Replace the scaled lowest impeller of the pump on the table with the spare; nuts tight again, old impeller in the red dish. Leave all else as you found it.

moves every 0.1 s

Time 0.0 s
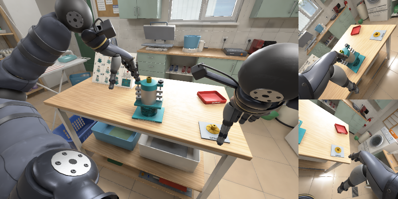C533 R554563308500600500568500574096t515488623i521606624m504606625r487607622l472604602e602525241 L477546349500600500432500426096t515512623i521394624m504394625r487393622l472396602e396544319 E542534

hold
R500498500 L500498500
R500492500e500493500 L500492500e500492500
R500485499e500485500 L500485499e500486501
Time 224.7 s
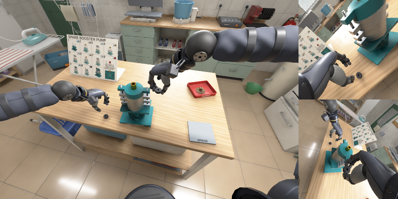C547 R507580339500600501418500557020t515529624i523564625m506564625r490543556l478542551e603524301 L436624348500600500458500409036t515479624i523428625m506427625r490460566l479461559e371557271 E494548

R473495528499478501500 L496534498500504500500t500501500
R477508524500481500500 L499520499501503500500
R486514515501486500500 L500508499
R494513506501492501500 L500502499500500500500
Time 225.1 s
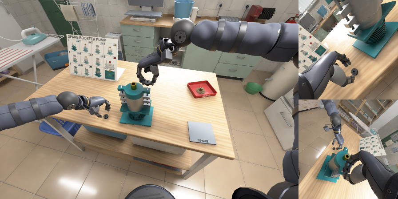C548 R497581348500600499405500532020t515529624i523564625m506564625r490543556l478542551e593530310 L435634347500600500454500411037t515479624i523427626m506427625r490460566l479461559e372561270 E494548

R499507501t500512496i499494498
Rt500509498i500496499m500494498
R500500500
Rt500510498
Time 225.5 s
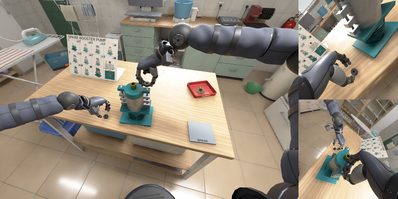C547 R497583349499600500405499530020t515528624i524563625m506564625r490543556l478542551e593532311 L435634347500600500454500411037t515479624i523427626m506427625r490460566l479461559e371561270 E494548

hold
L500499500
R501501499 L500501500
R501503499 L500505501
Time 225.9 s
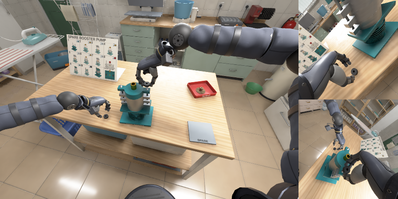C547 R497583349499600500405499530020t515528624i524563625m506564625r490543556l478542551e593532311 L435634347500600500454500411037t515479624i523427626m506427625r490460566l479461559e371562270 E494548

R501505500 L500511501
R501506500 L499515501
R500506500 L499517500t500495500i500505500m500505500
R500505499 L500514500
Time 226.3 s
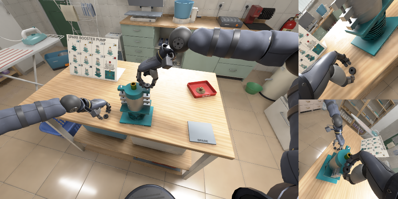C547 R497585349499600500405499530020t515528624i524563625m506564625r490543556l478542551e593533311 L435640348500600500454500411036t515479624i523428626m506428625r490460566l479461559e372564271 E494548

R500504499 L501509500t500495500i500505500
L500504499t500496500i500505500m500505500
Lt500496500i500505500m500505500
Lt500496500i500505500m500505500
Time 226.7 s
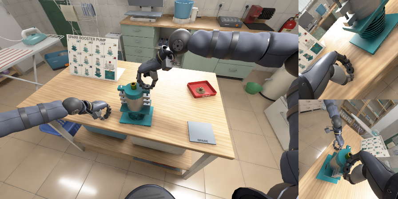C547 R497587349499600500405499530020t515528624i524563625m506564625r490543556l478542551e593533311 L435643347500600500454500411024t515473624i523434626m506435625r490460566l479461559e373566271 E494548

L500500500t500501500i500501500m500505500
Lt500496499i500503499m500501499
Lt501489497i500505498m500503498r500499498l500500498
Lt501486496i499506498m500503498r500500497
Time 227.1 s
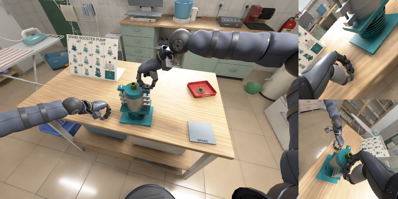C547 R497587349499600500405499530020t515528624i524563625m506564625r490543556l478542551e593533311 L435643348500600500454500411023t515474625i524436625m506436625r490460566l479461559e373566271 E494548

Lt501488497i499505499r500500497l501500497
L500496500m500505498r500500497
L500489500500501500500i499506498r500500497l501500498
L500478500500503500500t501489497i499507498r500500497l500500498e497485499
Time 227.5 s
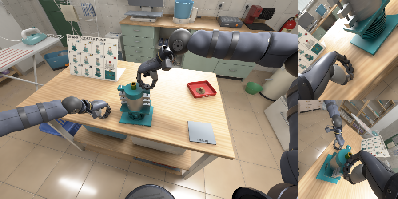C547 R497587349499600500405499530020t515528624i524563625m506564625r490543556l478542551e593533311 L435641348500600500454500411021t515472624i524436626m507436625r490460562l479460556e372565271 E494548

Re498497500 L501465500500507500500r500500497l500500498
L503455500500510500500t501488497l500500498
L506449501500511500500t501487497i499507498m499506498r500499497l500499498
L508447501500511500500t502486496m499507498l500499498
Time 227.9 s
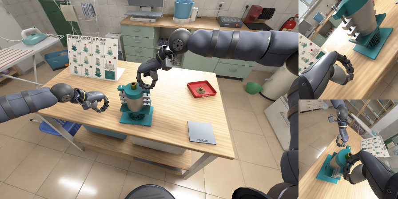C547 R497586349499600500405499530020t515528624i524563625m506564625r490543556l478542551e593532311 L436623348500600500442500418020t515471624i524436625m506436625r490460559l479460553e371556270 E494548

L510447502499512500500t502485496i499508498l500499498
L513448503499512500500r499499499
R500500500 L518449503500512499500l500499499
Rt502510497i499496499 L521451503500512500500r500499499e511481515
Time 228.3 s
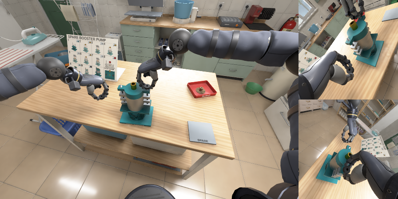C547 R497586349499600500405499530020t515528624i524563625m506564625r490543556l478542551e593532311 L442600349500600500429500430020t515471624i524436625m506437625r490459557l478459551e372549272 E494548

L525453505500512500500e514479518
L530457506500511500500
L536464506499511500500r499499499
L537474506500510500500
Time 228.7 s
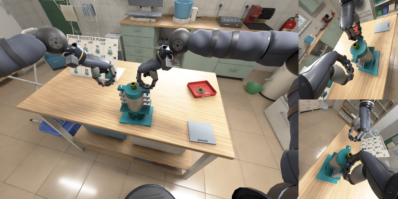C547 R497586349499600500405499530020t516528624i524564625m506564625r490543556l478542551e593532311 L455581351500600500418500443020t515471624i524436625m506437625r490458556l478458551e380541282 E494548

L532489505500508500500
L524502504500506500500
L513512502500505499500
L505514501500503499500
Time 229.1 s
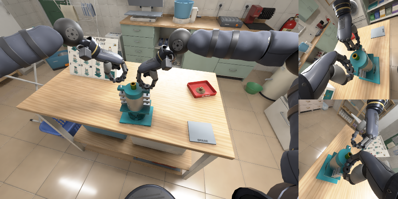C547 R497586349499600500405499530020t516529624i524564625m506564625r490543556l478542551e593532311 L465581353500600500412500452020t515471624i524436625m506437625r489458556l478458551e387541289 E494548

Rt500510498
hold
hold
hold
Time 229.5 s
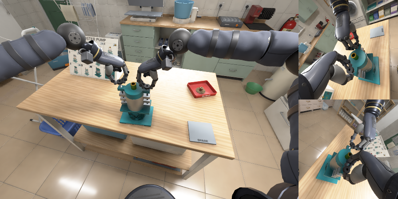C547 R497586349499600500405499530020t516528624i524564625m506564625r490543556l478542551e593532311 L466582353500600499412500453020t515471624i524436625m506437625r489458556l478458551e387542289 E494548

hold
L500503500
L500506501
L500507501e500500500
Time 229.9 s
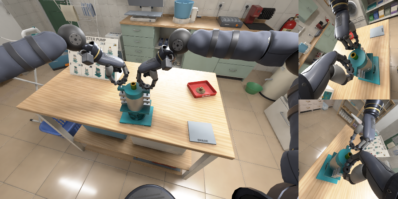C547 R497586349499600500405499530020t516528624i524564625m506564625r490543556l478542551e593533311 L466584353500600499412500453020t515471624i524436625m506437625r489458556l478458551e387543289 E494548

L500506500
L500505499
L500505499
L500503500
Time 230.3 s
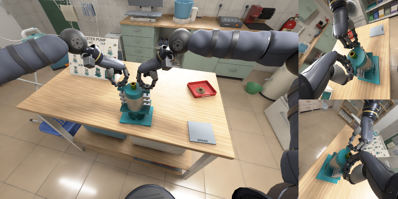C547 R497586349499600500405499530020t516528624i524564625m506564625r490543556l478542551e593533311 L466586353500600500412500453020t515471624i524436626m506436625r489458556l478458551e387543289 E494548

hold
Rt499510498m501494498 Lt501488497m500506498r500499500
hold
Rt499512496i499495498 Lt501486496i498509497m500507497
